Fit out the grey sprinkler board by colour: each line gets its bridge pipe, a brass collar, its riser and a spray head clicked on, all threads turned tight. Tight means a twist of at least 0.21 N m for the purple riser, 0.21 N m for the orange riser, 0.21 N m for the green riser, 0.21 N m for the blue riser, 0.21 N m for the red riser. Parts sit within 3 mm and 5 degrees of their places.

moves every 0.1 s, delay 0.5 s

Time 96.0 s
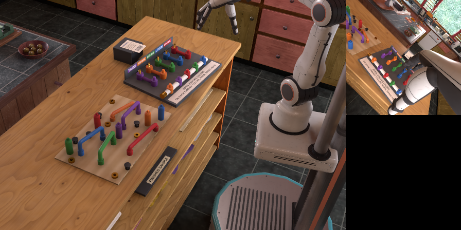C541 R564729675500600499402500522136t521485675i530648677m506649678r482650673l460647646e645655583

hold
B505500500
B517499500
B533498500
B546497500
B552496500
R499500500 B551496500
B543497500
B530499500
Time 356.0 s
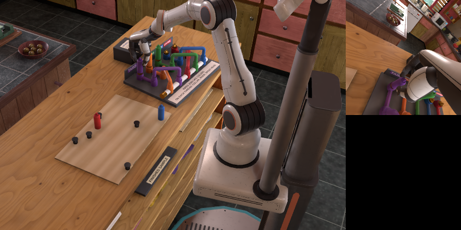C541 R476774668500600500426500568014t512542676i532590678m510563599r486559588l470557580e550658572

Rt508505500i496494499
Rt508504499i495495498
Rt510504499i494496497
R501500499t511504498i493496497
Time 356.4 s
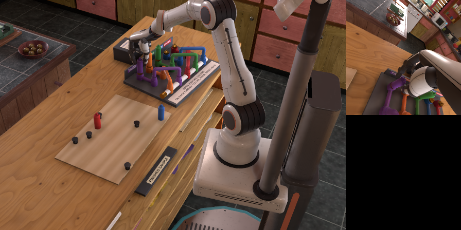C541 R476774668500600500426500568000t505551676i539580677m510563599r486559588l470557580e550658572

Rt512505498i492495497
Rt513506498i492494498
Rt512507498i492493498
Rt511509498
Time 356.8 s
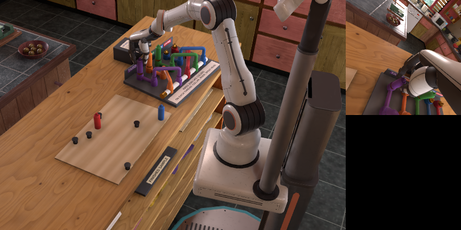C541 R476774668500600500426500567003t508549676i536583678m510563599r486559588l470557580e550658572

hold
Rt504498499i499501499
Rt502496499i499504499
Rt499496499i500504499
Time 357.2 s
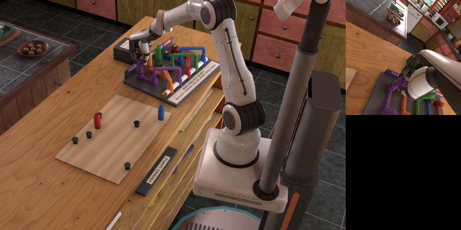C541 R476774668500600500426500567010t516545677i527587678m510563599r486559588l470557580e550658573

Rt492498500i507501500
Rt484503500i514497500
Rt482508500i517492500
Rt487510500i512491500
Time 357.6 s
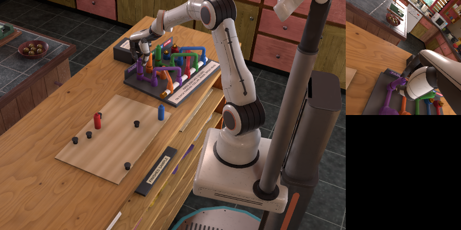C541 R476774668500600500426500568013t524542676i522590678m510563599r486559588l470557580e550658573

Rt496509500i503491500
Rt504509500i496491499
Rt507509499i494491498
Rt508505500i496494498
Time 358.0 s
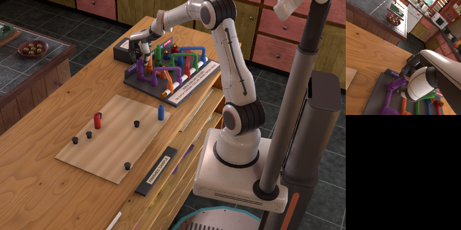C541 R476774668500600500426500568011t508543676i536588678m510563599r486559588l470557580e550658572

Rt509504500i496494498
Rt510504499i495495497
Rt511504498i494495497
Rt512504498i492495497
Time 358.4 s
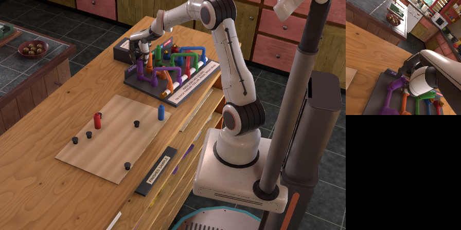C541 R476774668500600500426500568000t504552676i538581678m510563599r486559588l470557580e550658572

Rt513505498i492494497
Rt513506498i492493497
Rt512508497i494492497
hold
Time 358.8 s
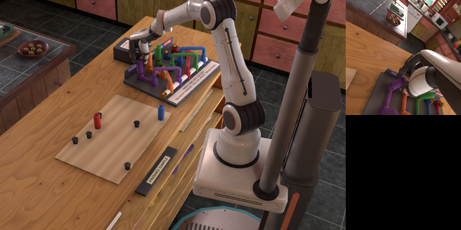C541 R476774668500600500426500567004t509549676i535584678m510563599r486559588l470557580e550658573

Rt505500500i498500500
Rt503497500i499503500
Rt502496500i499504500
Rt496497500i504502500
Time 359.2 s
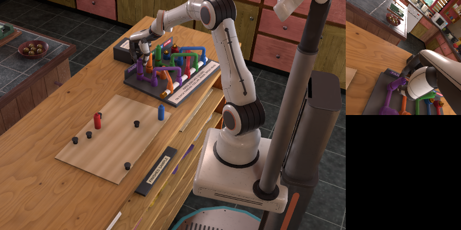C541 R476774668500600500426500567010t519544676i524588678m510563599r486559588l470557580e550658573

Rt486501500i511499500
Rt481506500i516494500
Rt484509500i515492500
Rt493509499i507491499
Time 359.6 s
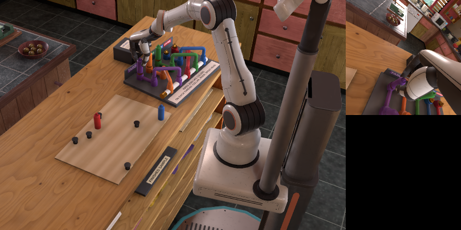C541 R476774668500600500426500568014t524542676i522590678m510563599r486559588l470557580e550658573

Rt502510499i499491498
Rt507510499i495490498
Rt508506500i495493498
Rt508505500
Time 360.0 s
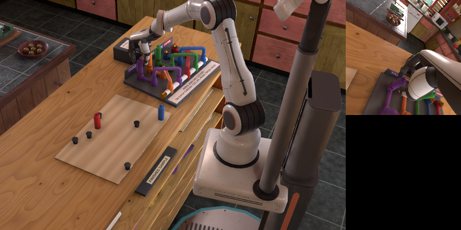C541 R476774668500600500426500568009t505545677i539586678m510563599r486559588l470557580e550658572

Rt509504500i495495498
Rt510504499i494496498
Rt511503498i492496497
Rt512504498i492495497
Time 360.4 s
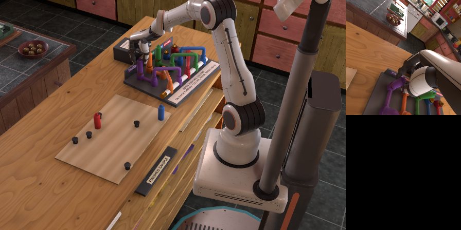C541 R476774668500600500426500568000t505552676i539580678m510563599r486559588l470557580e550658572

Rt512505498i492494497
Rt512507497i493492497
Rt510509497
Rt506500500i497500500
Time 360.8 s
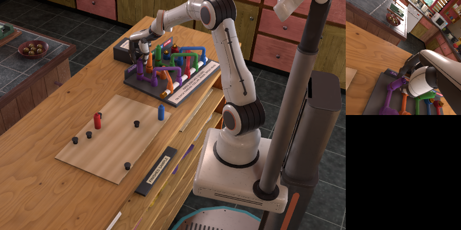C541 R476774668500600500426500567005t510548677i534585678m510563599r486559588l470557580e550658572

Rt503498500i498502500
Rt503496500i499504500
Rt498497499i501503499
Rt490499500i509500500
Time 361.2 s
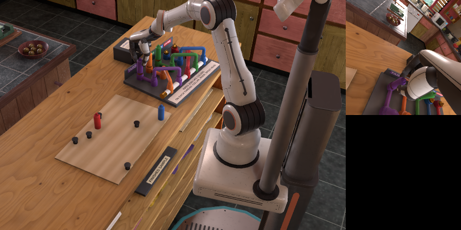C541 R476774668500600500426500567011t521544676i523588678m510563599r486559588l470557580e550658573

Rt483504500i516496500
Rt482509500i517492500
Rt489510500i510491500
Rt498510499i501491499
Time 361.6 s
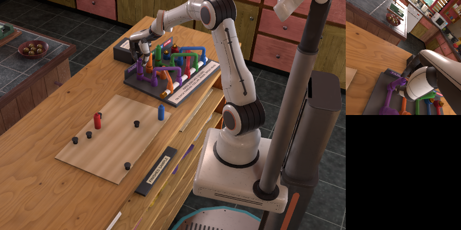C541 R476774668500600500426500568016t524540676i522591678m510564599r486559588l470557580e550658573

Rt505509499i495491498
Rt507509499i494491498
Rt508505500i496494498
Rt509504500i496495498
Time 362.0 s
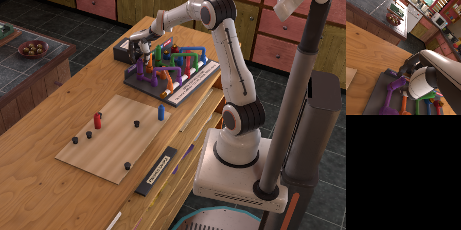C541 R476774668500600500426500568005t503548676i541584678m510563599r486559588l470557580e550658572

Rt510503499i495495497
Rt511503499i493496498
Rt513504498i492495497
R501499499t514505498i491494497
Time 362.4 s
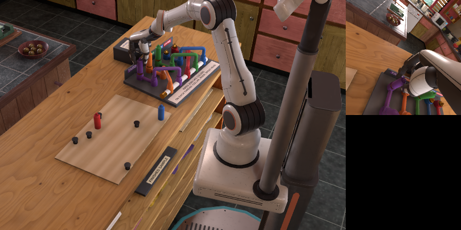C541 R476774668500600500426500568000t505552676i538581678m510563599r486559588l470557580e550658572

Rt515506498i492493497
Rt515507498i494492497
Ri497492498
Rt510506499i499494499
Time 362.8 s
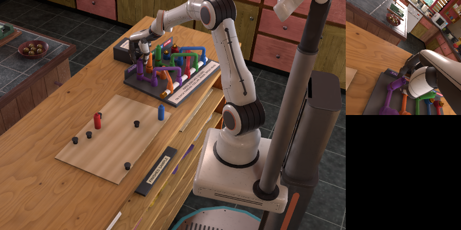C541 R476774668500600500426500567005t509548676i532585678m510563599r486559588l470557580e550658573

Rt508500500i499500500
Rt506495500i499504500
hold
hold
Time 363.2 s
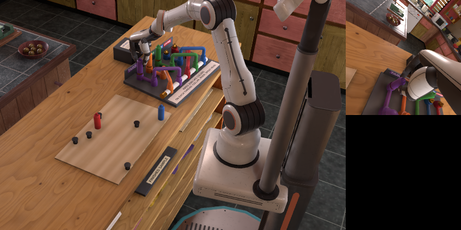C541 R476774669500600500426500567009t516545676i523587678m510563599r486559588l470557580e550658573

Rt499499500
Ri501501499
Rt501500500i500501500
Rt499500500m500500502r500499501l500500501
